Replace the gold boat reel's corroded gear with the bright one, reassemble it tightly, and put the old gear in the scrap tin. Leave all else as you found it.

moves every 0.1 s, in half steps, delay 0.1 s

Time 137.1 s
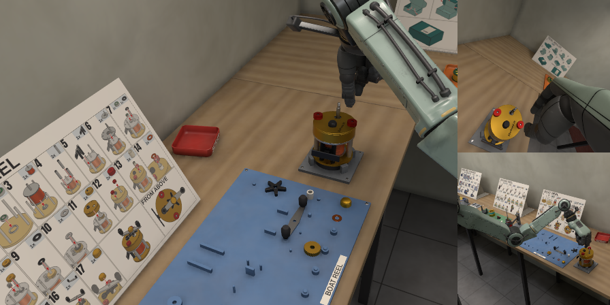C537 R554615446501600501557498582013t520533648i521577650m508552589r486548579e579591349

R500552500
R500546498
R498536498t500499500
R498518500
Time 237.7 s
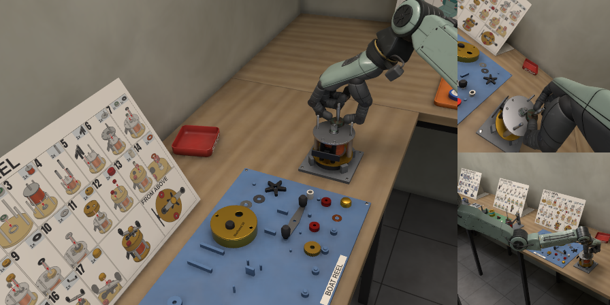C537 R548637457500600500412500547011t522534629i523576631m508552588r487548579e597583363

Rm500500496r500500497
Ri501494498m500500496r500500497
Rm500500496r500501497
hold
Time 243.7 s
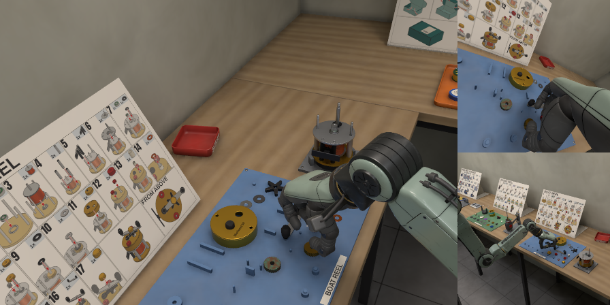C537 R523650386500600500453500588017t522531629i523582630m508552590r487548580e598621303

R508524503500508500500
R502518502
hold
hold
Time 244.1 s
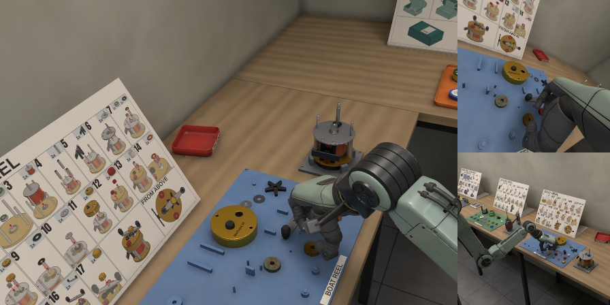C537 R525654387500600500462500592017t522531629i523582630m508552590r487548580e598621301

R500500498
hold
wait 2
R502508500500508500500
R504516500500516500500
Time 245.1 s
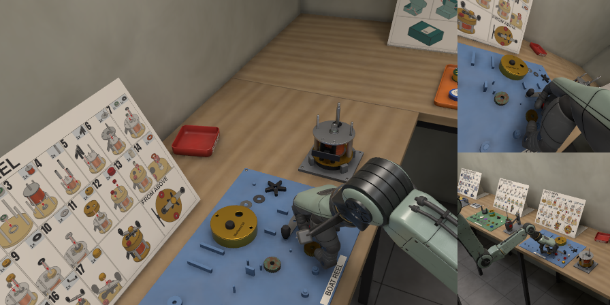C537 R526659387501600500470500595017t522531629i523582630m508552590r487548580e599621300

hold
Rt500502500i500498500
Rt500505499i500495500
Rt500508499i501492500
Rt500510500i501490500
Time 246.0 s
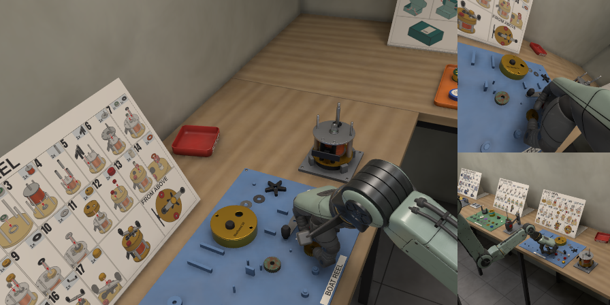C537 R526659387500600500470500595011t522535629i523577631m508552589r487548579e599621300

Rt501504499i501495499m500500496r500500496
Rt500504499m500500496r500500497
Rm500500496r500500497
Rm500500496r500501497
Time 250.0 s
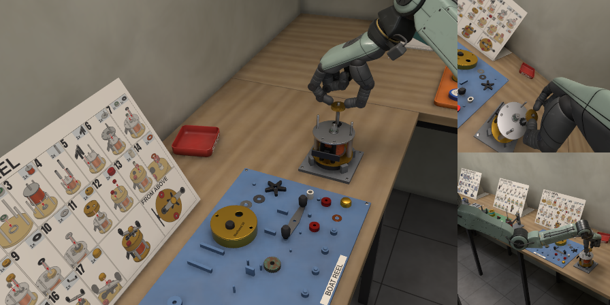C537 R548627457500600500412500547011t523534629i524576631m508554576r487552567e597581364

hold
R500514500
R500526500
R500532500
R500532500
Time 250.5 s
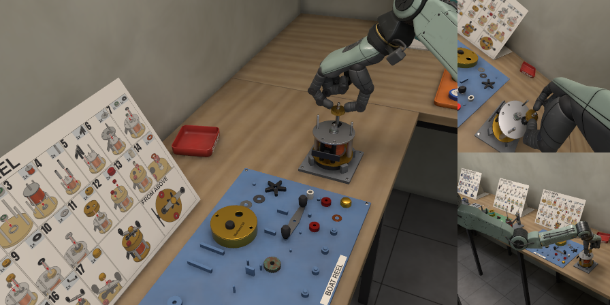C537 R548630457500600500412500547011t523534629i524576631m508554576r487552567e597582364

R500528500
R500522500
R500512500
hold
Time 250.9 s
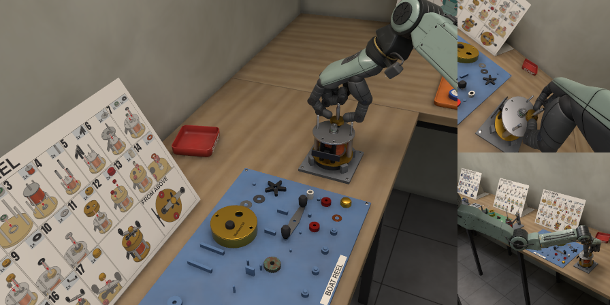C537 R548637457500600500412500547011t523534629i524576631m508554576r487552567e597582363

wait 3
R500502500
hold
hold
Rt500502499i500498499
Rt499500500i500499500
Rt500499500i500501500
hold
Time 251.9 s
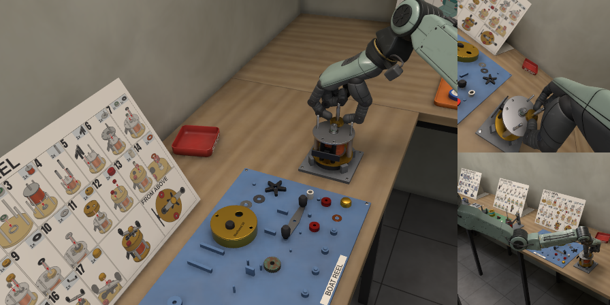C537 R548637457500600500412500547011t522534629i524576631m508554576r487552567e597582363

R500502500t500498500i500502500
Rt500498500i500502500
Rt500496500i499504500
Rt500498500i499504500m500499506r500498505
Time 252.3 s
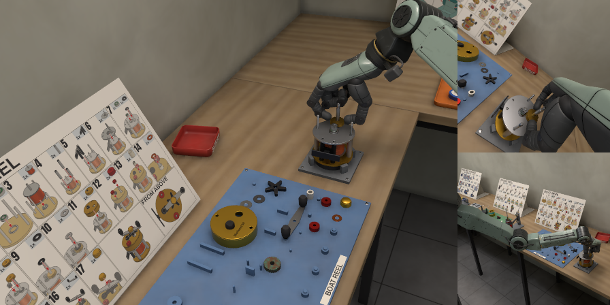C537 R548638457500600500412500547015t522532629i524578631m508554576r487552567e597583363

Rm500500507r500497508
Rm500500507r500497508
R500488500m500500507r500499506
R500468500m500499506r500500504
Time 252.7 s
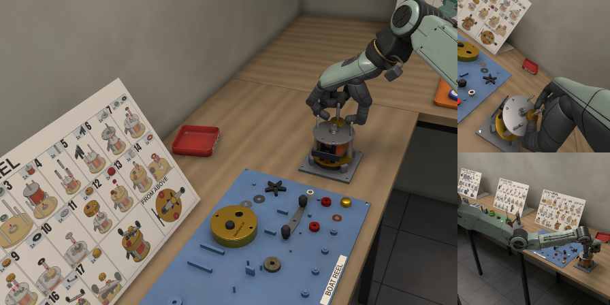C537 R548637457500600500412500547018t522530629i523582631m508553583r487549576e597583363

R500454500m500499505r500500503
R500450500
R496450498m500500501
R489450493
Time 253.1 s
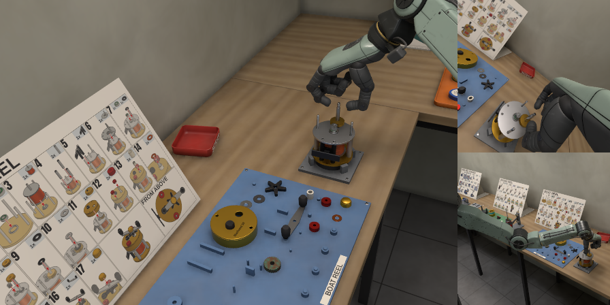C537 R548627457500600501412500548017t522530629i523582631m508552589r487549579e597582364

R468462477
R440484455
R422500441
R416504439
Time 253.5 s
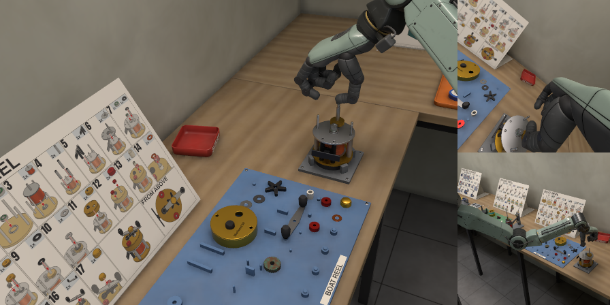C537 R539621450500600501412500548018t522530629i523582631m508552589r487549579e594584361

R416512439
R420524441
R423538446
R429554448500502500500
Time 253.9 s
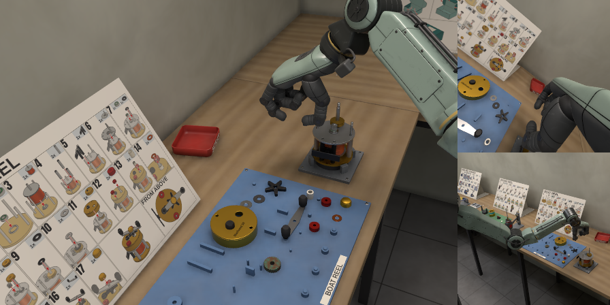C537 R520625436500600500412500548018t522530629i523582631m508552589r487549579e585591352

R438568455
R448580462500500502500
R457584467
R467582472
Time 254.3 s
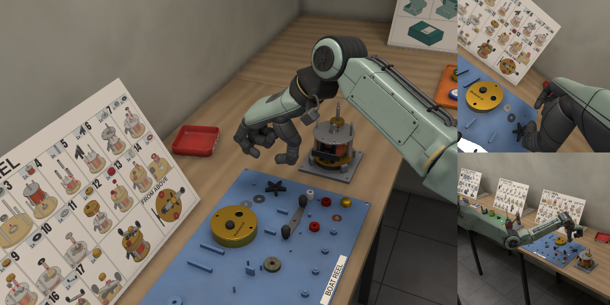C537 R507641427500600500412500548018t522530629i523582631m508552589r487549579e580595344

R476568481
R489552491
R496530498
R500512500
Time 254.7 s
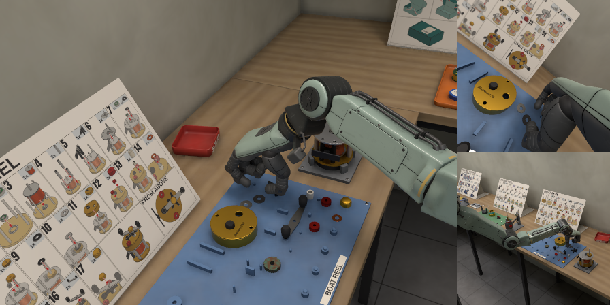C537 R503655423500600500412500548018t522530629i523582631m508552589r487549579e579597341

hold
hold
hold
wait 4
R500514500t500502500i501498500
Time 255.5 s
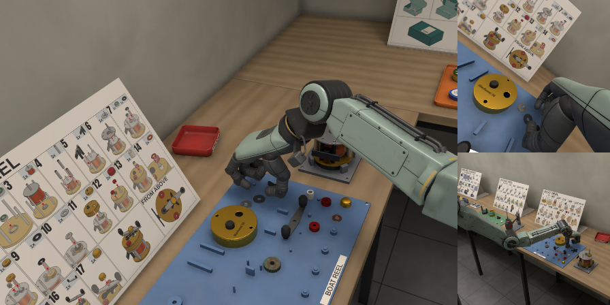C537 R503655423500600500412500548018t522530629i523582631m508552589r487549579e579598341

R500528500t500501499i500498499
R500528500t500503499i500496499m500500498r500500499
R500520500t500502500i500498500m500501500r500500501
R500510500t500501500i500499500m500501500r500499500
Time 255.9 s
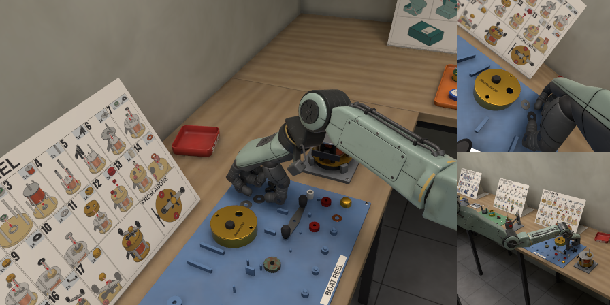C537 R503660423500600500412500548014t522532628i523579630m508552588r487549579e579597341

R502504498t500503499i500497499m500500498r500500498
Rt500504499i501496499m500500496r500500496
hold
Rt500499501i500501502m500500503r500500503
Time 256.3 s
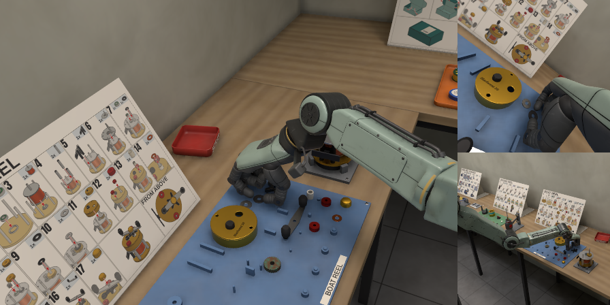C537 R503661423500600500412500548009t523536628i524575629m508553586r487548577e579598341

Rt499500501
Ri500500501m500500503r500500502
Rt500503499i500497499m500500496r500500497
hold
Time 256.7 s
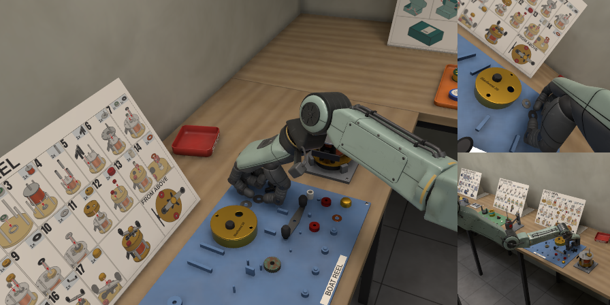C537 R503661423500600500412500548008t522536628i524575630m508553589r487548579e579598341

Ri500497500r500500496
Rm500500496r500500497
Rr500500497
Rt500504499m500500496r500500497
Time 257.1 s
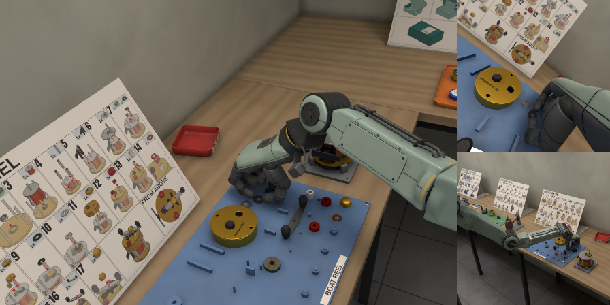C537 R503661423500600500412500548008t522536628i524574630m508553583r487548574e579598341

R500500500m500500496r500501497
R504478502
R507450507
R519424514i501496499m500501499r500501498
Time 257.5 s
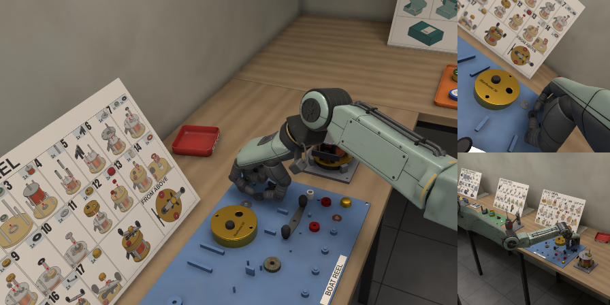C537 R503657424500600500412500548007t522537628i524574630m508553578r487549571e579598341

R532408521
R539404528
R543408535
R552418540
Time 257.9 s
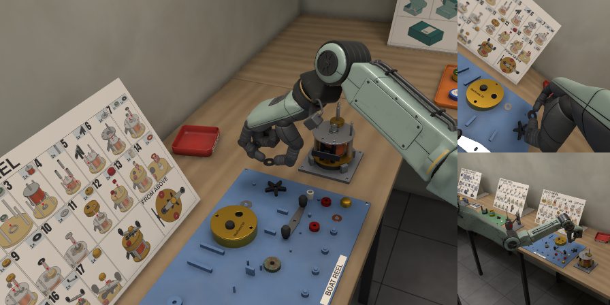C537 R510637429499600501412499548008t522537629i524574631m508554578r487550569e581597344

R561428547
R573444554
R580462559t501503499r500501500
R584480561498498500500t501502499i500497498m500500502r500500501
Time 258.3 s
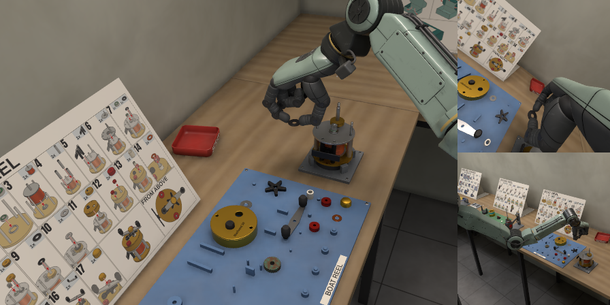C537 R525623440500600501412499548008t522537629i524574631m508554578r487550569e586591352

R586492563m500499503r500500502
R580496559m500499503r500499503
R571500552t500503499
R549510535r500500501
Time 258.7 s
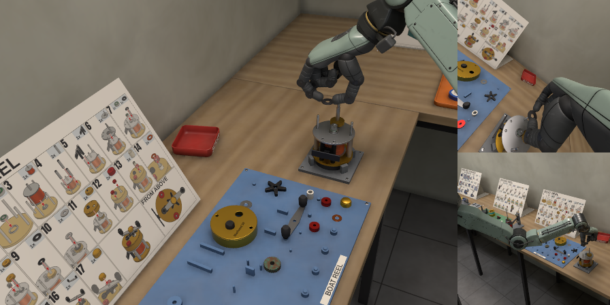C537 R543621453499600500412500547008t522536629i524574630m508553581r487550572e594584361

R524520517t500504499m500500499r500500499
R507516507i500496499r500501498
Rt500503499i500497499
Ri500498499r500500501
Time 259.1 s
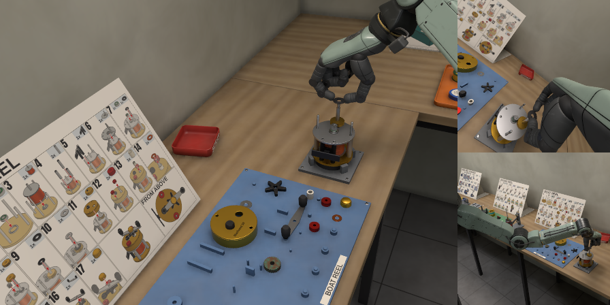C537 R548625457500600500412500547007t522537629i524574631m508553580r487550571e597581364

R500500498m500500501
hold
R500504500m500500502
R502508500
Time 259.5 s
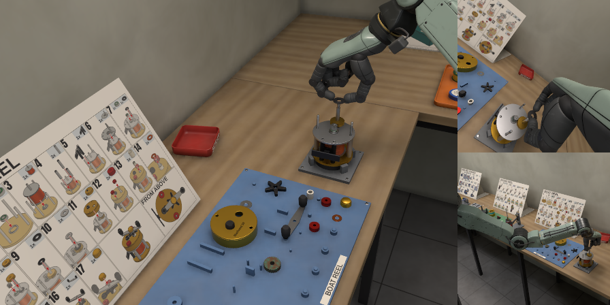C537 R548625457500600500412500548007t522537629i524574630m508553581r487550572e597581364

R502512500
R500514500
R500516500
R500516500
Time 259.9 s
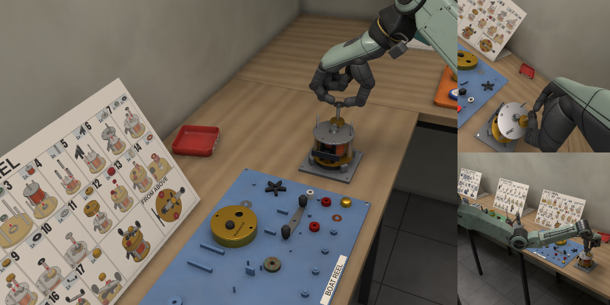C537 R549627457500600500412500547007t522537629i524574630m508553582r487550572e597581364

R500510500
hold
hold
hold
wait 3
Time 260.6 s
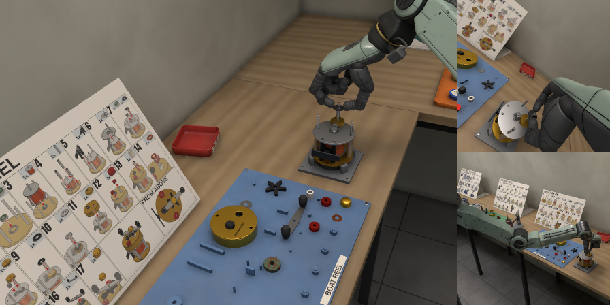C537 R549629457500600500412500548007t522537629i524574630m508553582r487550572e597582364

hold
R500516500
R500532500
R500534500
R500528500
R500516498
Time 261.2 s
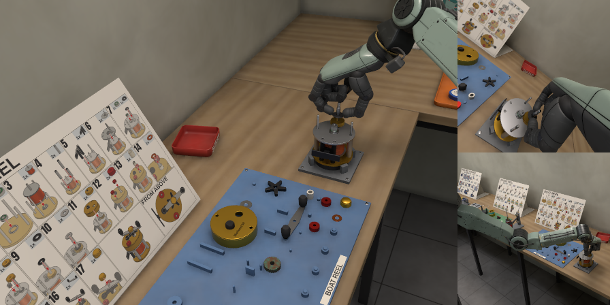C537 R548634457500600500412500547007t522537629i524574630m508553582r487550572e597582364

hold
hold
R500500500
Rt500501499i500499499
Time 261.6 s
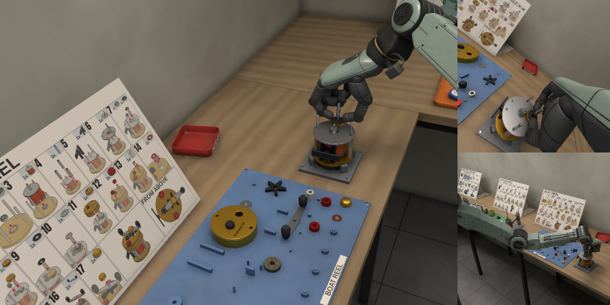C537 R549636457500600500412500548007t522537629i524574630m508553582r487550572e597583363

Rt501500500i500500501
Rt500499500i500501500
hold
Rt500498500i500502500
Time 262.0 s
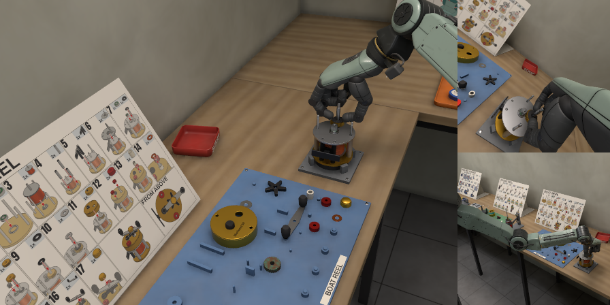C537 R549636457500600500412500547008t522537629i524574631m508553582r487550572e598583363

Rt500496500i499505500m500500503r500499503
Ri499505500m500500505r500499505
Rm500500505r500499505
Rm500500504r500499504
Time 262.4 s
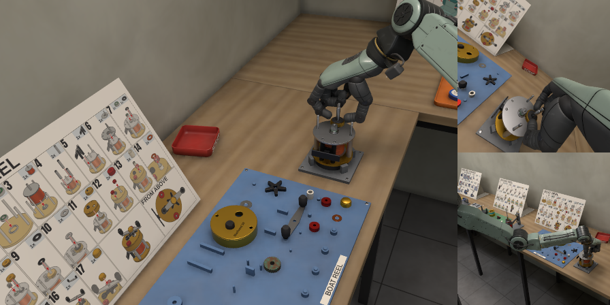C537 R549637457500600500412500548013t522533629i523579631m508552585r487549575e598583363

hold
R500488500m500500502r500500502
R500468500
R500454500
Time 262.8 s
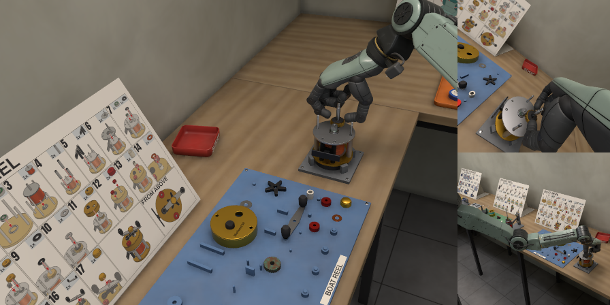C537 R548636457500600500412500548015t522533629i523580631m508552589r487548579e598583363

R500450500
R489454491
R470462477
R446476462
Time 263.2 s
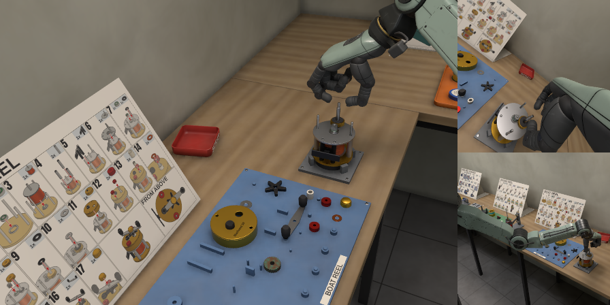C537 R548625456500600500412499548015t522532629i523580631m508552589r487549580e597582364

R425490448
R414500441
R412504438
R414510441
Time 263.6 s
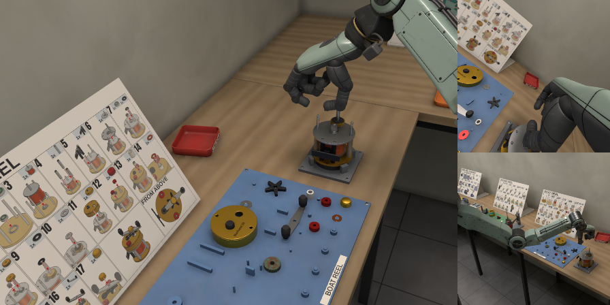C537 R532622445500600500412500548015t522532629i523580631m508552590r487549580e590587357

R416522441500500500500
R422536443
R427548446500502500500
R433564451
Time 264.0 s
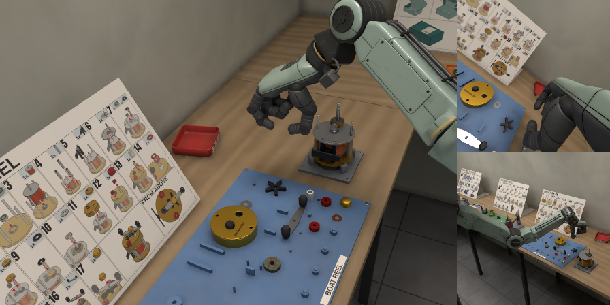C537 R514627432500600500412500548015t522532629i523580631m508552590r487549580e582592349

R440576459
R449580464
R459580469
R472568479
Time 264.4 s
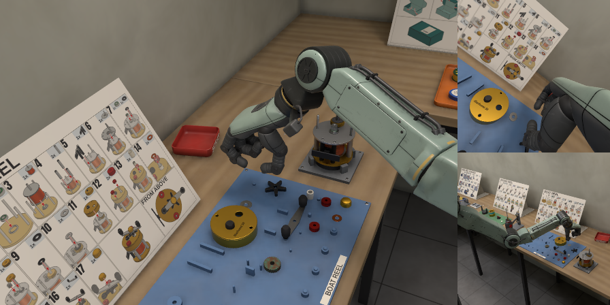C537 R500643422501600500413501548015t522532629i523580631m508552590r487549580e577596342

R485552488
R496532498
hold
hold
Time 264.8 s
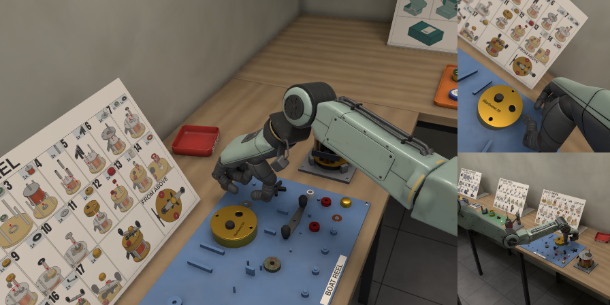C537 R496655419500600500412500548015t522532629i523580631m508552590r487549580e575597340

hold
R500500500
hold
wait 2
R500514500t500501500i500499500
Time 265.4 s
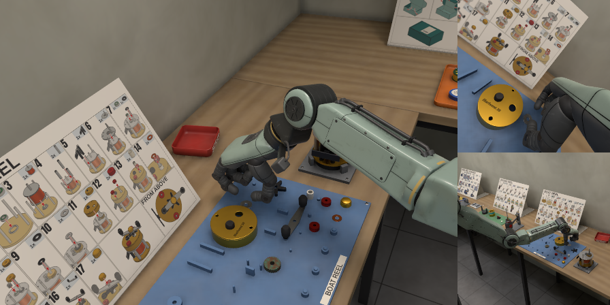C537 R496655419500600500413500548015t522532629i523580631m508552590r487549580e575597339

R500528500t501504499i501497499m500500498r500500498
R502530498t500501500i500499500m499500500r500499500
R502522500t500503499i500497499m500500498r500500499
R500512500t500499500i500500501m500500501r500500501
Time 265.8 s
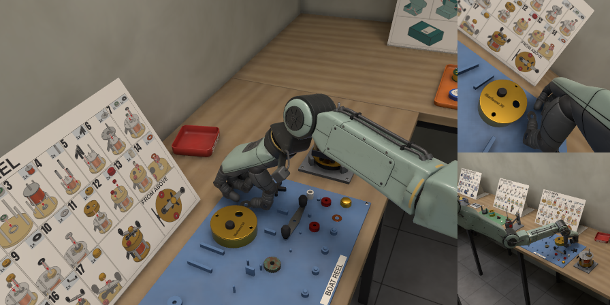C537 R496660419500600500412500548012t522535628i523578630m508552589r487548579e575597340

hold
Ri500502501
hold
Rt500501501i500499501
Rt500505500i500496501
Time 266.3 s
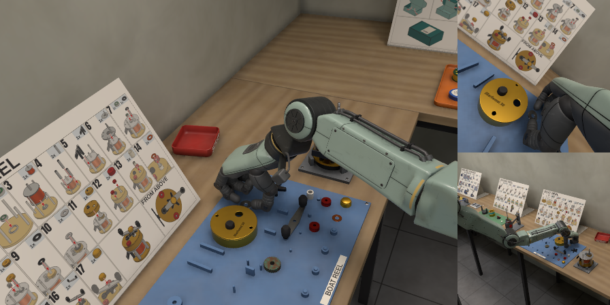C537 R496661419500600500413500548012t522534628i524578630m508552589r487548580e575597340

hold
Ri500495501
Rt500498500i500499500
Rt500501499i500498499m500500499r500500499
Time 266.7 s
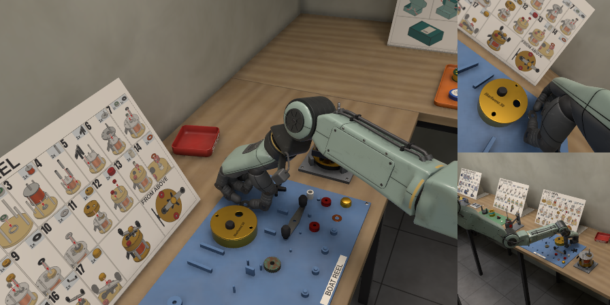C537 R496660420500600500413499548007t522537629i524574631m508552589r487548580e575597340

Rt500502498i500497498m500500496r500500496
Rt500503499
Rm500500496r500500496
Ri500497499m500500496r500500497
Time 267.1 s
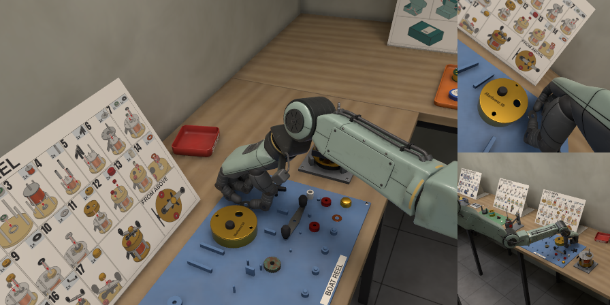C537 R496661419500600500413500548008t522536629i524574630m508552586r487548576e575597340

Rm500500496r500500497
R502498500m500500496r500501497
R504478500
R508452505m500501497r500501498
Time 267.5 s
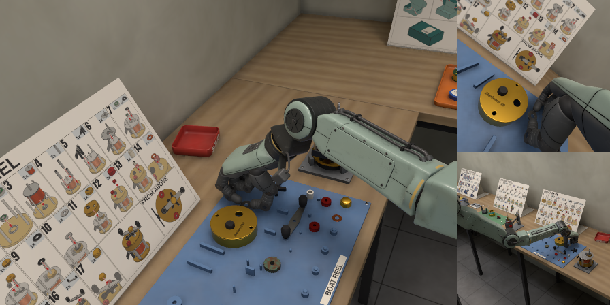C537 R496660419500600500412500548008t522536629i524574630m508553581r487549572e575597340

R519430514m500501499r500501499
R532416523
R539410528t501504498
R543412531i501497499r500501499
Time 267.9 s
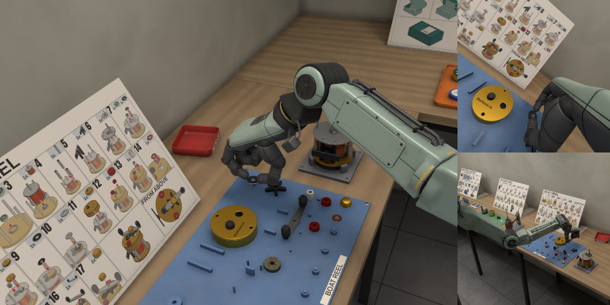C537 R501644423500600501413499549008t522536629i524574630m508554579r487550571e577597341

R549418535m500500499
R558428542t500504499
R567440549i500496499
R575456554498498500500
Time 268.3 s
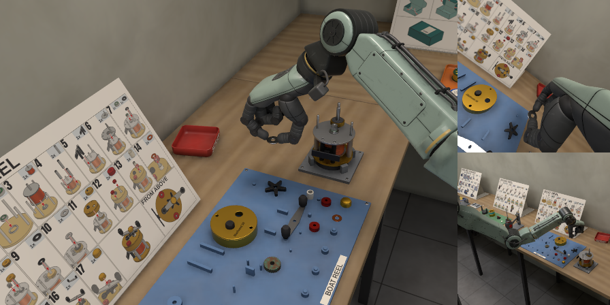C537 R513627431500600501413499549008t523537629i524574630m508554578r487551570e581594347

R578470557t500503499i500497499
R580486557t500502499m500500501r500499501
R580494559m500499502r500499502
R582498559
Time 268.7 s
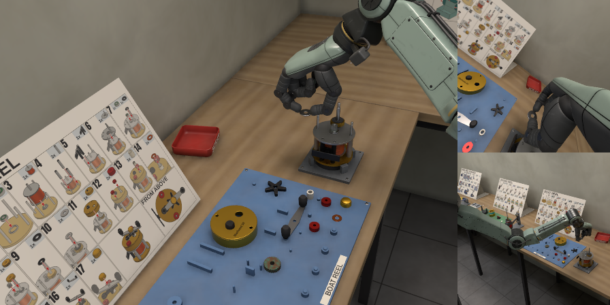C537 R531622444500600500412500548008t522536629i524574631m508553579r487551570e588588356

R579498555t500504498i500496498m500500501
R567500547i501496498r500500499
R543512531m500501499
R521520514m500500498r500501498
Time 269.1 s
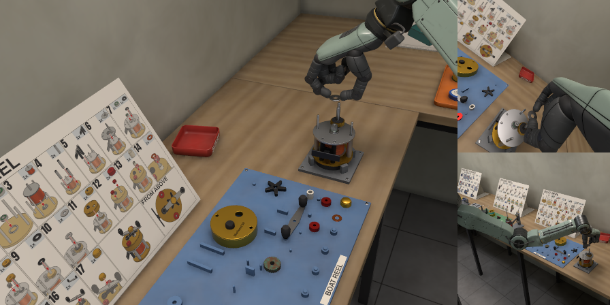C537 R547622456499600500412500548008t522536629i524573631m508553580r487550571e596582363

R508514505m500500498
Rt500503499i500497499m500500499
Rm500500502r500499501
Rr500499502
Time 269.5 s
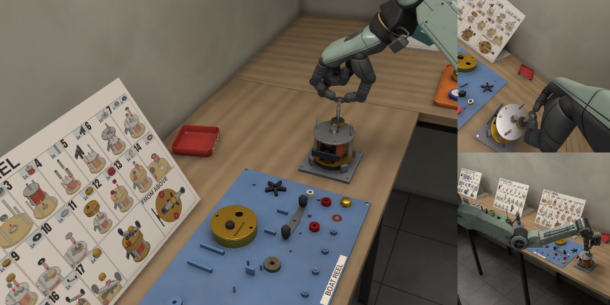C537 R549624457500600500412500548008t522536629i524573631m508553578r487551570e597581364

R498502500m500500503r500499503
R498506500
R498510500
R498512500500498500500
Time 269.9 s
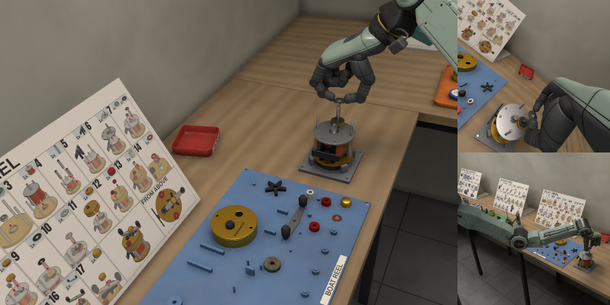C537 R548625457500600500412500548008t522536629i524573631m508553581r487550573e597581364

R498514500
R500514500
R500516500
R500510500
